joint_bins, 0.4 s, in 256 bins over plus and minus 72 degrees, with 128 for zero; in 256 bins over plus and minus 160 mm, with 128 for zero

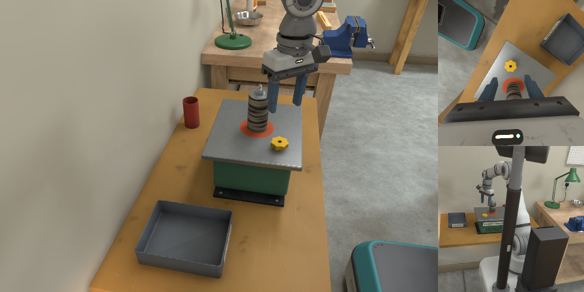R joints -7 30 86 0 63 60, 640 76 276, 1 1 -100, 80 60 1, 58. Torso joints 492. Camera 680 694 632, 14 -77 -62, -99 -17 -1

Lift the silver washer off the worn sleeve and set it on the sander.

137 115 144 145 100 162 116 128
